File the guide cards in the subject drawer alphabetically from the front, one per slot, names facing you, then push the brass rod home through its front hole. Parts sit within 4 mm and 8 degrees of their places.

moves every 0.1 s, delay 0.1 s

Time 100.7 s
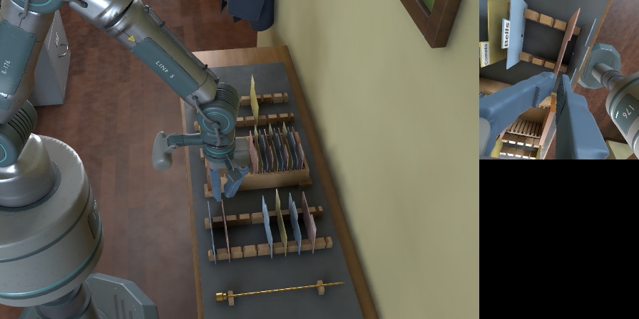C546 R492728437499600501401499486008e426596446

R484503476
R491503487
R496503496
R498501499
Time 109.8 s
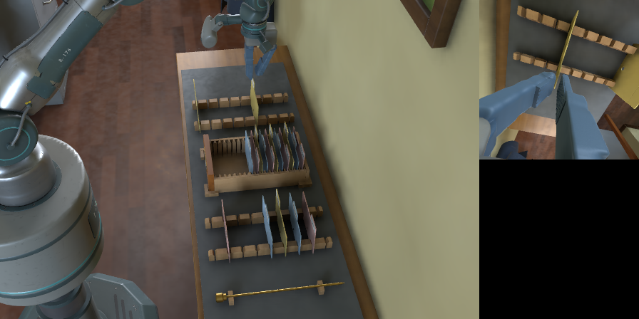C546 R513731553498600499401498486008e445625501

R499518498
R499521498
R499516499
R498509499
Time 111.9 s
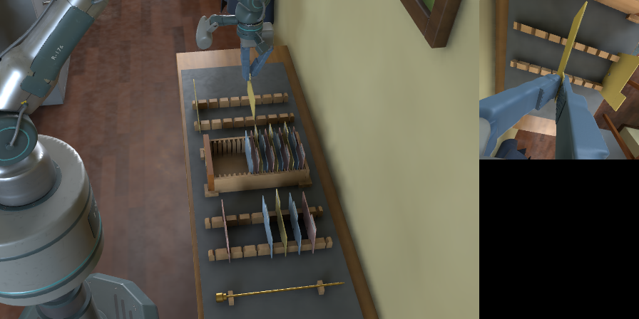C546 R509723540498600501401499486001e438613490

R491472452500500501500
R492475450
R493479449500500500500
R495488447
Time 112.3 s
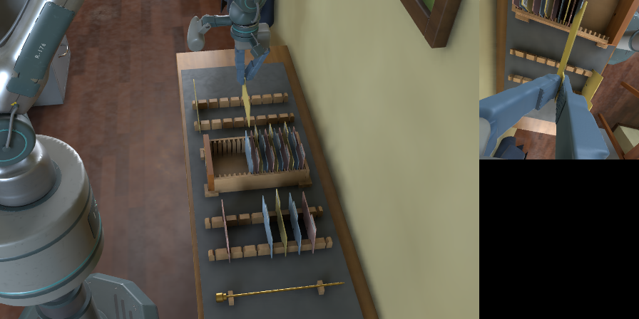C546 R506711518498600502401498485001e431603478

R497497447501500501500
R499512453
R501523462
R500528477
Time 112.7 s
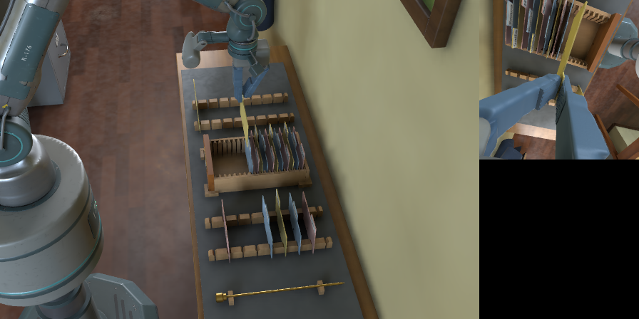C546 R506713501497600504401498485001e431600470

R500524489500500500500
R499517497
R499510499
R499504500
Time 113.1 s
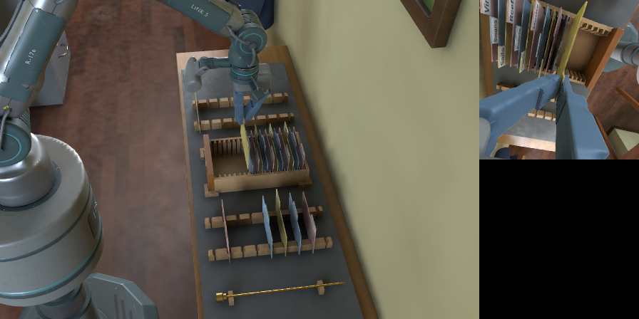C546 R506723497497600504401497485001e435602470

hold
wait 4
R498499500
hold
hold
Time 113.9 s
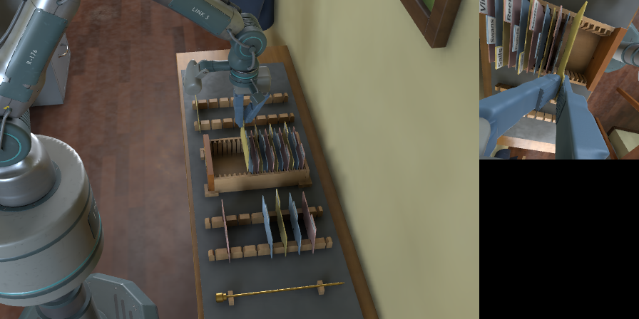C546 R506724497497600504401497485001e435602470

hold
R499503500
R500507501500500499500
R500507499
R499506497
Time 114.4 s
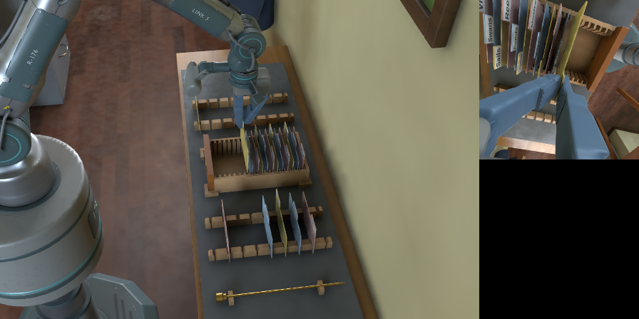C546 R506726497498600503401498485001e436603470

R499508498499500500500
R499514501497500500500
R499519503497500499500
R499521503497500499500
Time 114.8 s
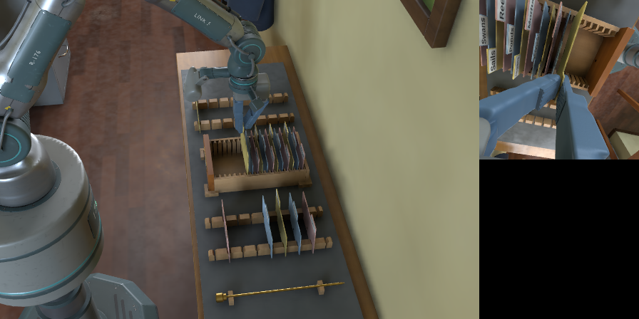C546 R506731497497600501401498485001e438606472

R499518501
R499513500
R499507499
hold
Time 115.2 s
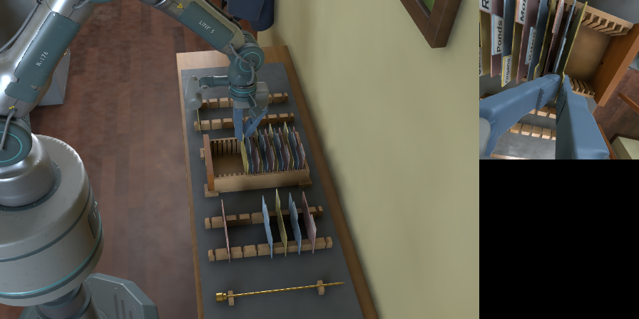C546 R506738497498600499401498486001e441608474

hold
R499499499500500500510
R499499499500500500503
R499496499
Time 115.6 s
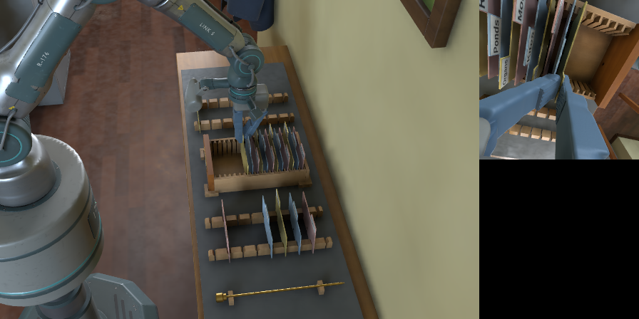C546 R506738497498600499401498486007e441608474

R499486500
R499472499
R499460494
R501456486
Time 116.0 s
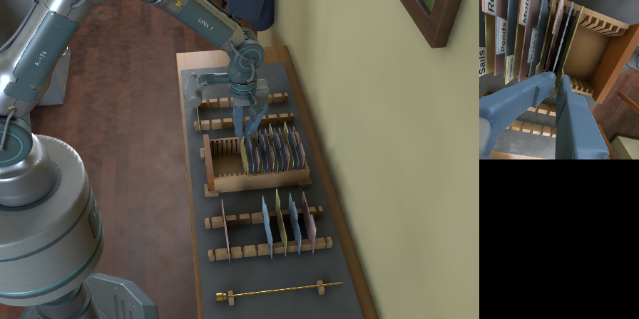C546 R506731497498600499401498486008e436604472

R505459474
R509467463
R513478455
R517487452
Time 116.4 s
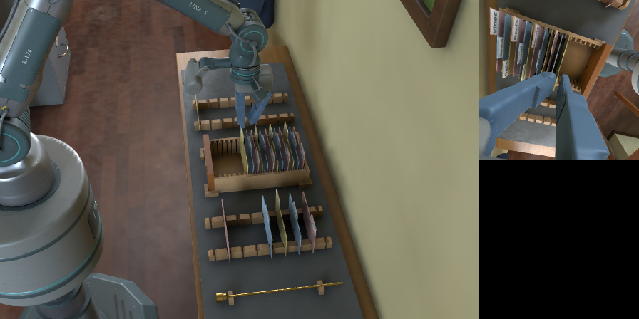C546 R510715483498600500401498486008e432600464

R519496451
R521502451
R522506452
R523509454
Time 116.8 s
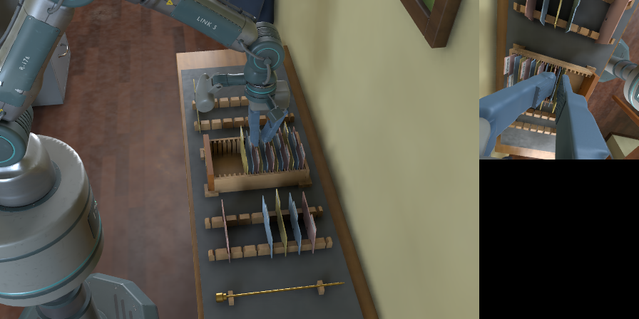C546 R518715466498600500401498485008e438603456

R524512455
R525514456
R526516458
R527516460
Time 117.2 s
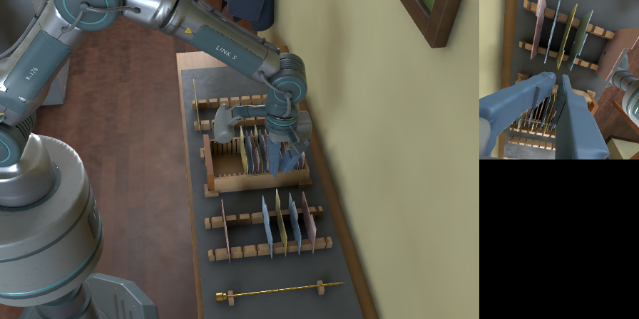C546 R529720447497600500401497485008e448610449

R528516461
R527515464
R523513471
R518510479
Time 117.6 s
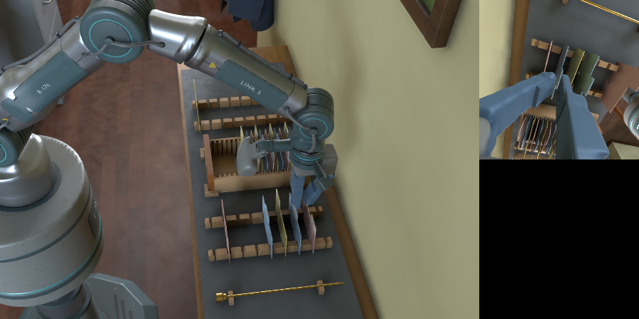C546 R540728432497600500401497485008e458621441

R511506488
R505504494
hold
hold
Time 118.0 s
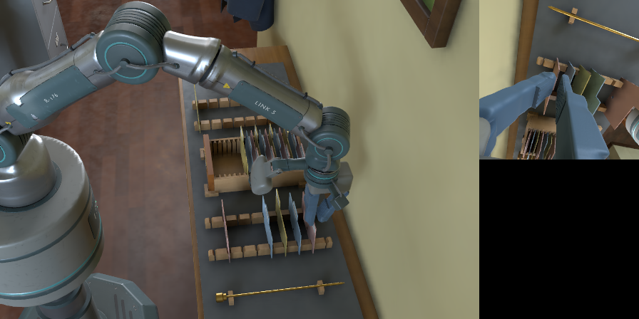C546 R545731427498600500401498485008e460625440

R499498501
hold
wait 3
R499499502
hold
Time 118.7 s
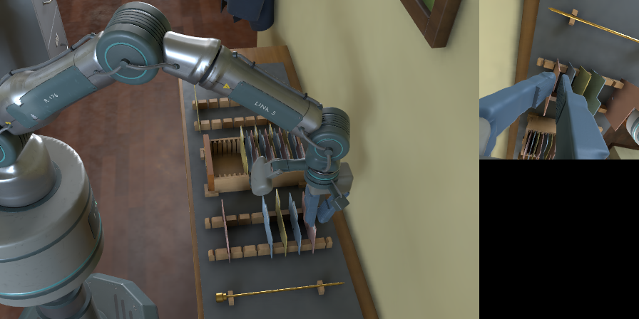C546 R545731427498600500401498486008e460625440

hold
hold
R498508500
R498517500
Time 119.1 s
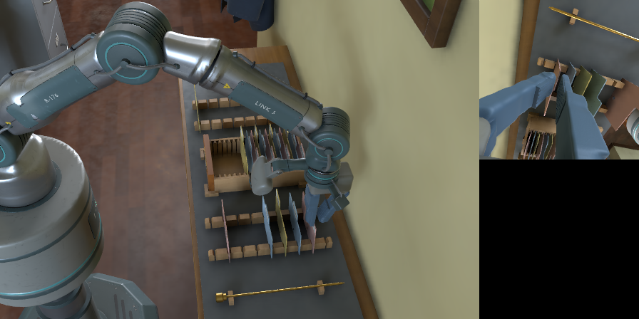C546 R545732427498600500401498486008e461626440

R500520501
R502515501
R503510502500500500500
R502506501
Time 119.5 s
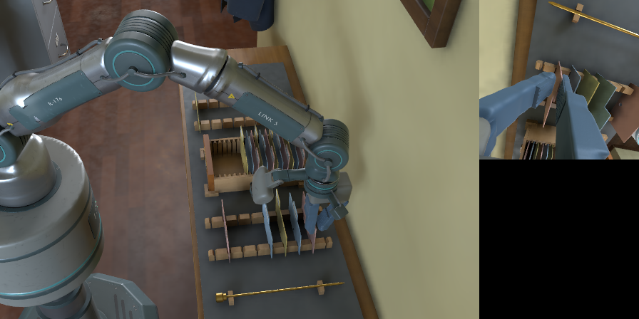C546 R546739427498600500401498486008e464630439

R501501501
hold
R499498501500500500492
hold
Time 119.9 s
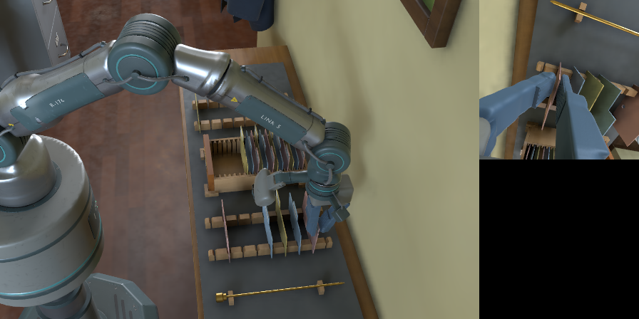C546 R547740427498600500401498486008e464630439

hold
hold
hold
hold
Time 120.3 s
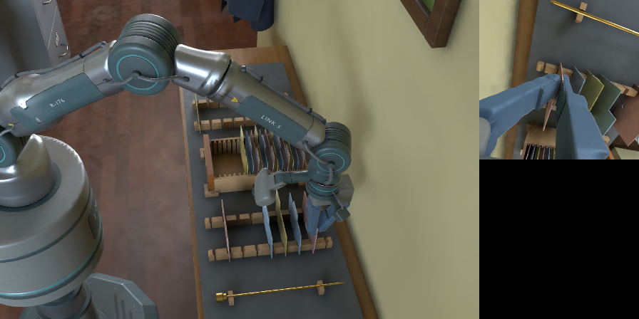C546 R547740427498600500401498486001e464631439

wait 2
R498485501
R498470501
R496455502
R492449504
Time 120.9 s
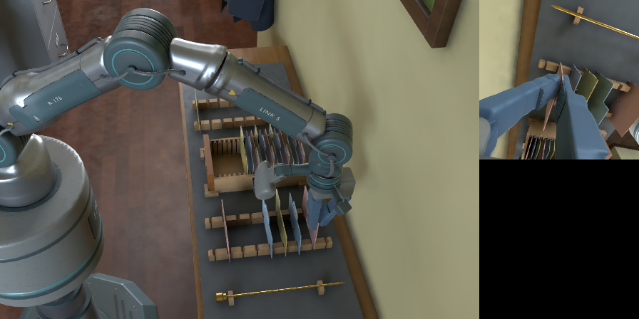C546 R546727428498600500401498486001e461626440

R487446509499500500500
R480448514
R473454521
R467460526
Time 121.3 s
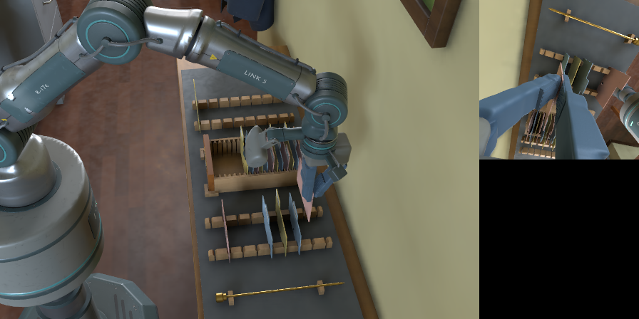C546 R539710433498600499401498486001e450613444

R463469531499500500500
R461476536
R461484540
R462491542
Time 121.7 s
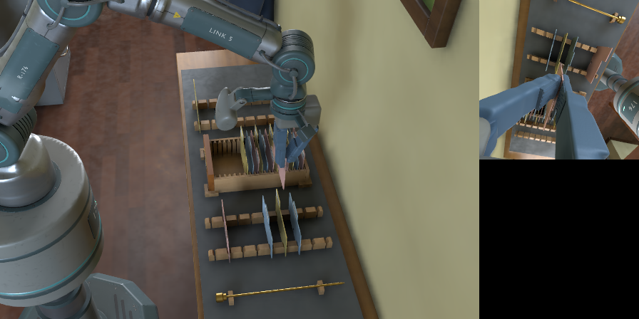C546 R524699446499600497401499486001e435601450

R464501544500500501500
R467508546
R472518546
R477526543500500500500
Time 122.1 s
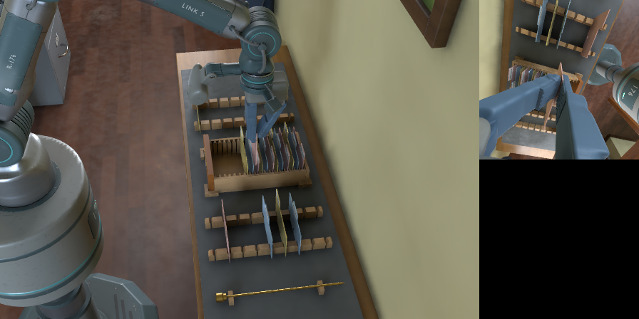C546 R511702464499600496401498486001e426596457

R484535535
R490539526500500500500
R495536515
R497528506500500500500
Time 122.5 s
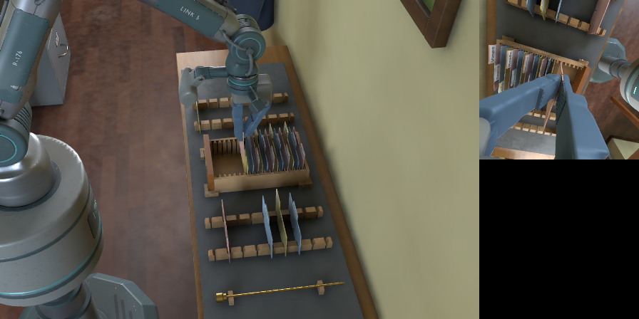C546 R506718476498600495401498486001e430598462

R498518502
R499510500
R499504500
hold
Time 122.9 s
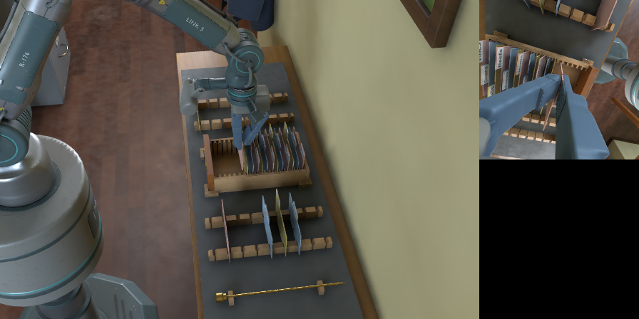C546 R506724476498600495401498486001e433600463

hold
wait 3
R500499499
hold
hold
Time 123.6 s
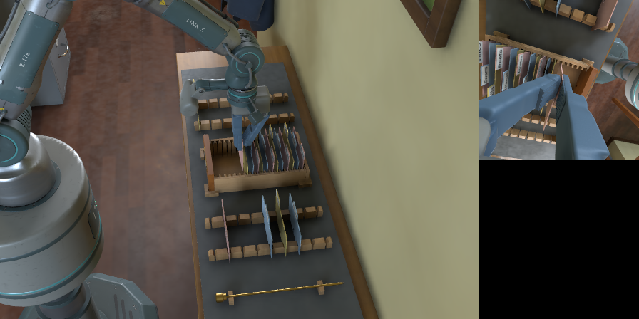C546 R506724476498600495401498486001e433600463

hold
R498503499
R498507499
R498507500
R499505502
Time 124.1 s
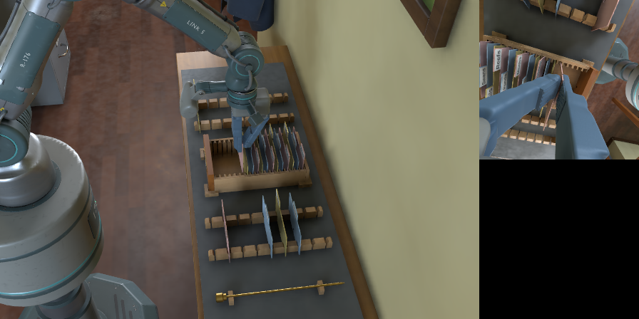C546 R506726476498600495401498486001e434601463

R499508501501500500500
R499514499502500500500
R500519497503500500500
R500521497503500500500
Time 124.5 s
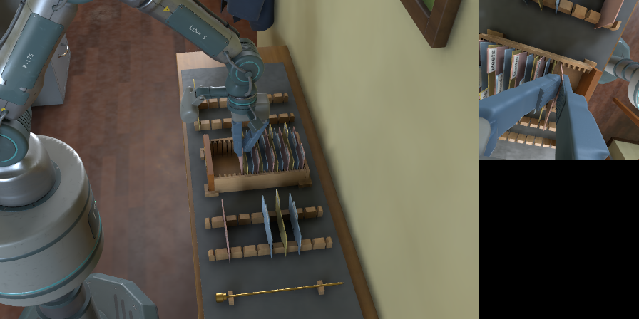C546 R506731476498600497401498486001e437603463

R499519498
R498514499
R498507500
hold
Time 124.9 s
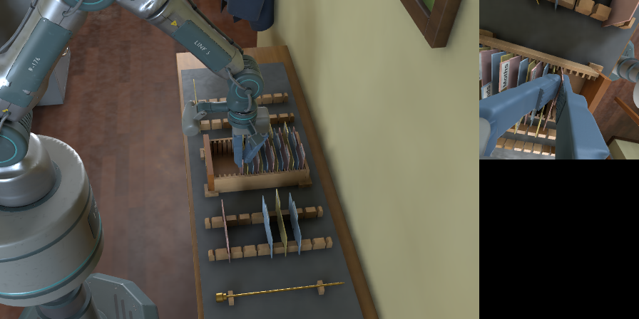C546 R506738475498600499401498486001e441605463

hold
R499499500500500500510
R499499500500500500503
R499496500
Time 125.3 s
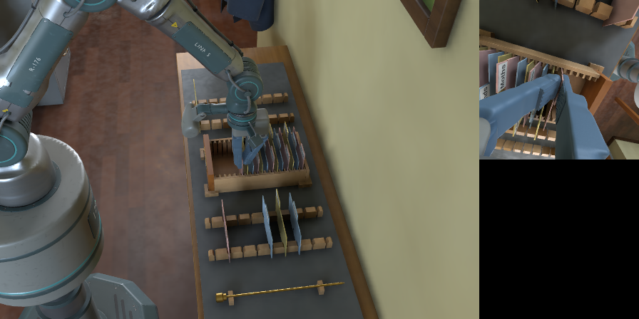C546 R506738475498600499401498486007e441606463

R499485500
R499472499
R500460494
R502456487
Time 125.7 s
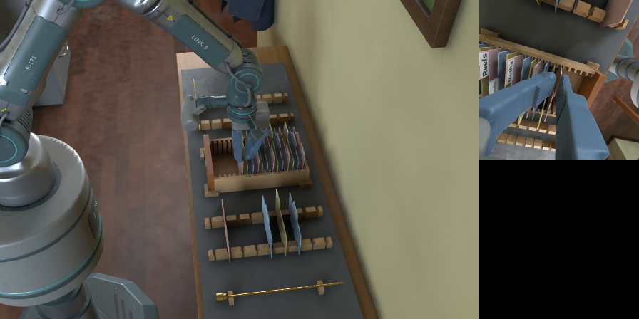C546 R506726474498600500401498486008e435602462

R508462474
R515474464
R522490457
R527502456
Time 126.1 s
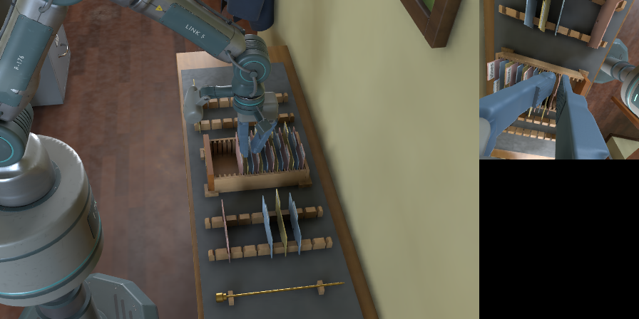C546 R512717461498600500401498486008e434600455

R530512459
R531516462
R532518466
R531518469
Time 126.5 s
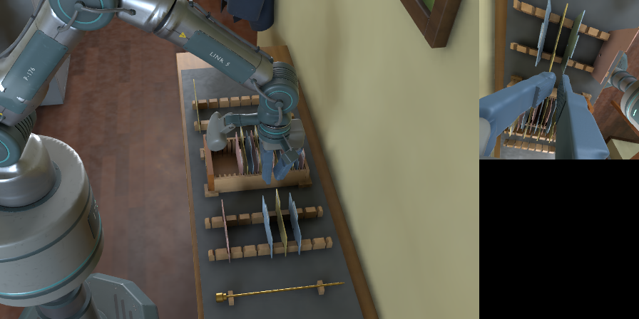C546 R527725444497600500401497486008e446609449

R527516475
R521513482
R512508491
R505504496
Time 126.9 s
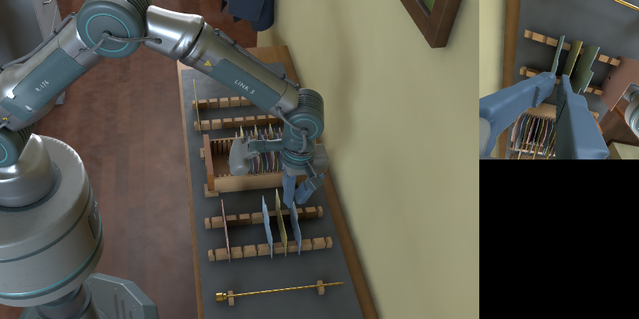C546 R535730438497600500401497486008e454617445

R501501499
hold
hold
hold
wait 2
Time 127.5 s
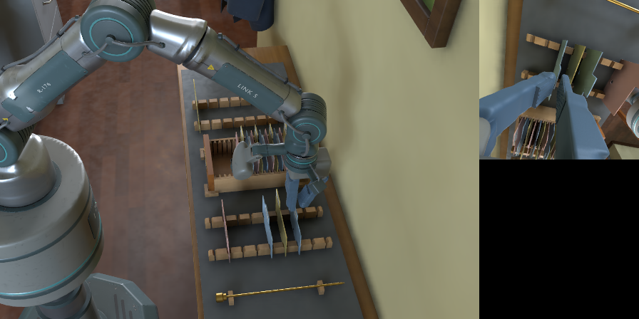C546 R535731437498600500401498486008e454617445

hold
R499498502
hold
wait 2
R498509500
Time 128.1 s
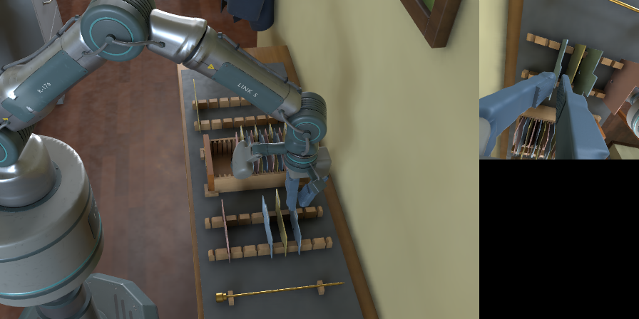C546 R536730437498600500401498486008e454617445

R498519500
R500522500
R502516501
R503509501500499500500
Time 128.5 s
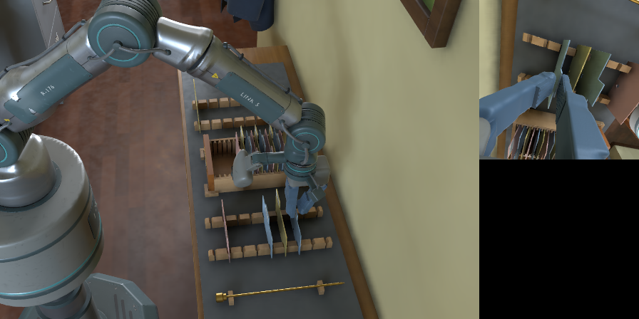C546 R536738437498600500401498486008e458621445

R502505502
R501502501
hold
hold
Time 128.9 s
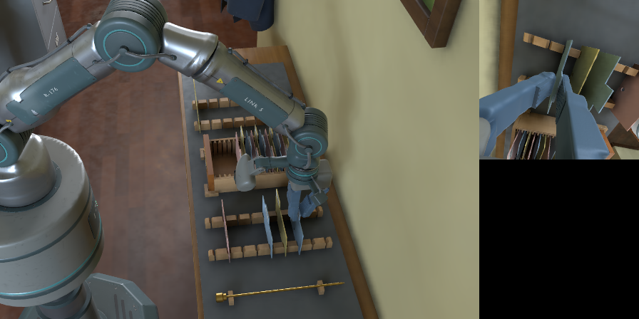C546 R537740437498600500401498485008e459622445

R499498501500500500492
hold
hold
hold
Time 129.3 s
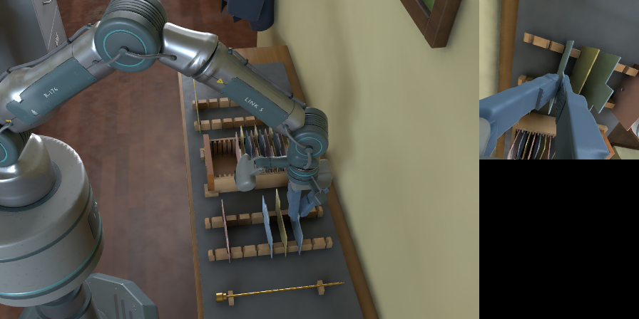C546 R537740438498600500401498485001e459622445

hold
hold
R498485501
R498470501
R496457503
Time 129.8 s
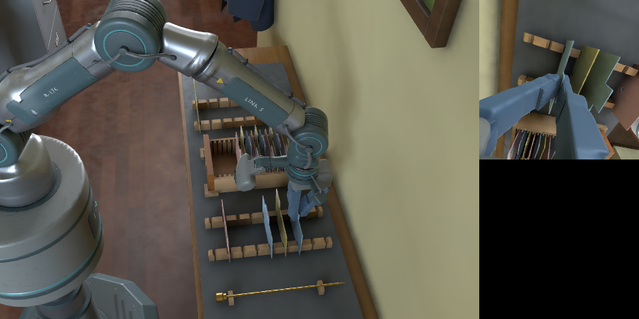C546 R537735438498600500401498485001e457620445

R492453505499501500500
R486452511
R479454517499500500500
R474459524
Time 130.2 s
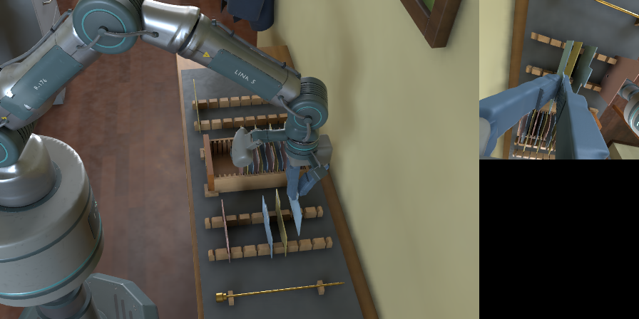C546 R533718440498600499401498486001e447610447

R470465529
R468472534
R467478536499500500500
R467483540
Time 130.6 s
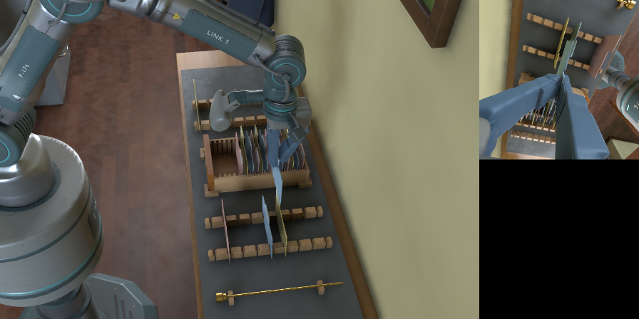C546 R521705452499600498401498485001e433600453

R468489542
R470497544
R472505545500500501500
R476515544
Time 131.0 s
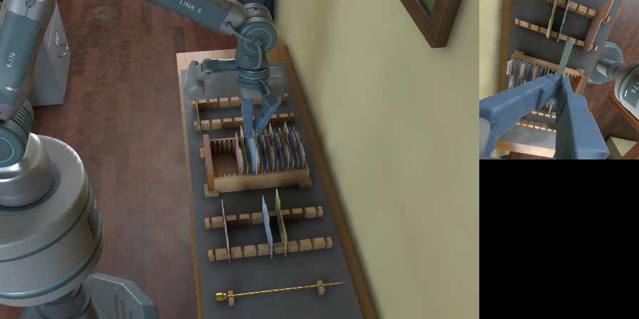C546 R509702469499600497401498486001e424595459

R481524541
R487532533500500500500
R492536524
R496533513
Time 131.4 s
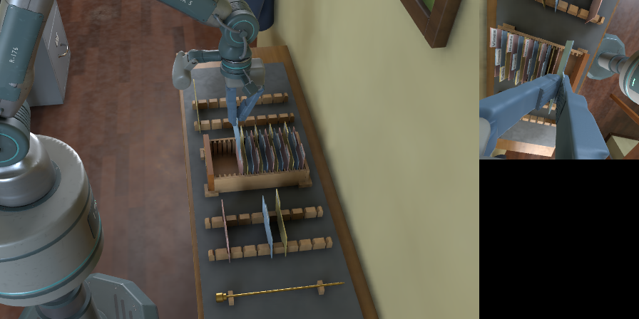C546 R501715486499600495401498486001e426597466

R497527505
R499517501500500500500
R499510500
hold
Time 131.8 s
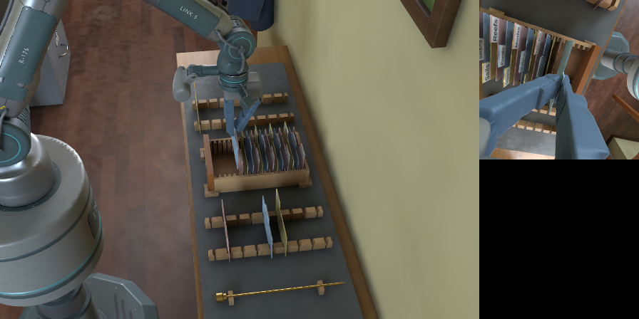C546 R501723487498600495401498486001e431600468

hold
hold
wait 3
R499500499
hold
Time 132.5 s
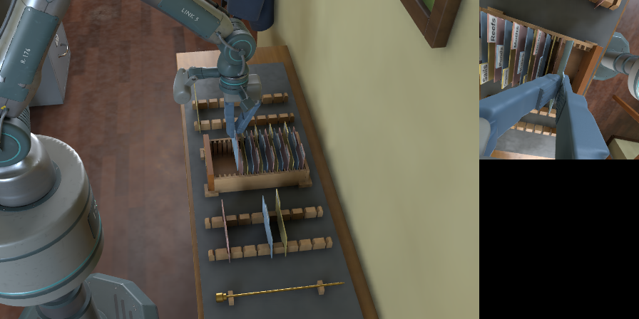C546 R501724487498600495401498486001e431600468

hold
R499499499
hold
hold
R499503499
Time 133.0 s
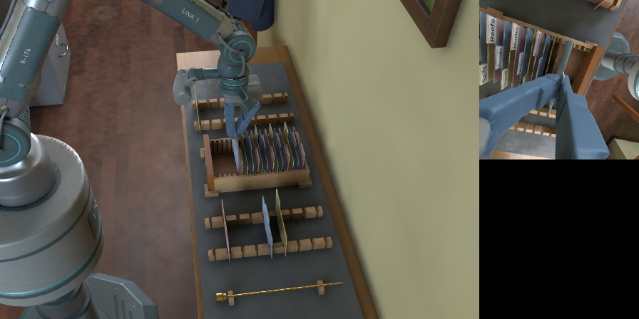C546 R501724487498600495401498486001e431600468

R499506499
R499507500
R499505502
R499508501502500500500
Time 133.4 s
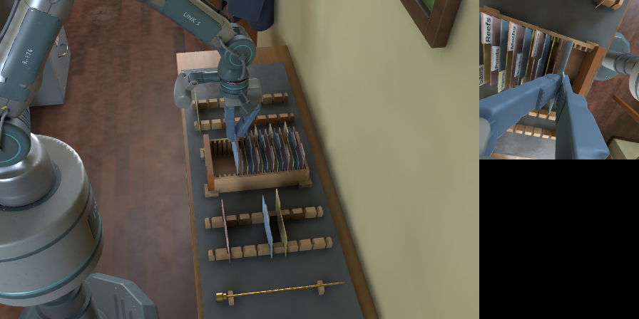C546 R501727487498600495401498486001e433601468

R499512499503500500500
R500518497503500500500
R500520497503500500500
R499518498
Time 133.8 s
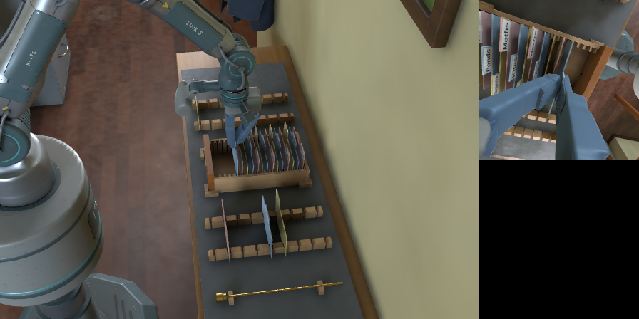C546 R501734486498600499401498486001e436603468

R499513499
R499507500
hold
hold
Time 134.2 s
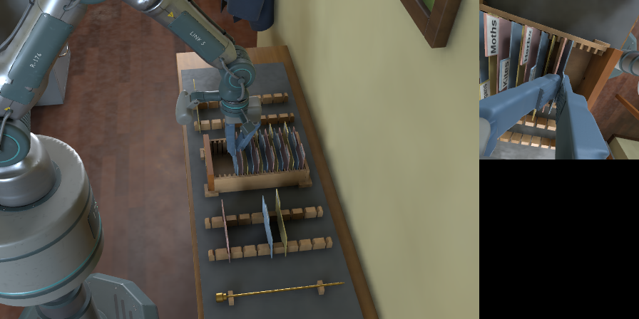C546 R501738486498600500401498486001e439605468

R499499500500500500510
R499499500500500500503
R499496500
R499486500
R499473498
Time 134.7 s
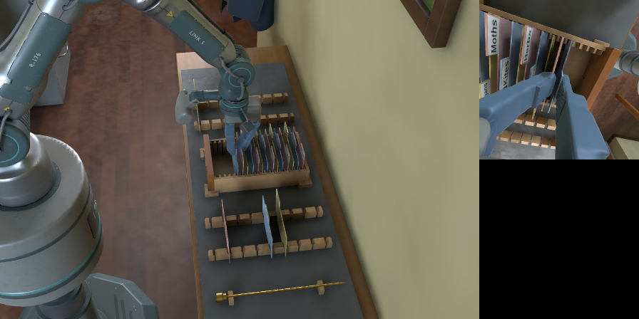C546 R501737486498600500401498486008e438604468

R499460494
R501457487
R507463474
R513474463
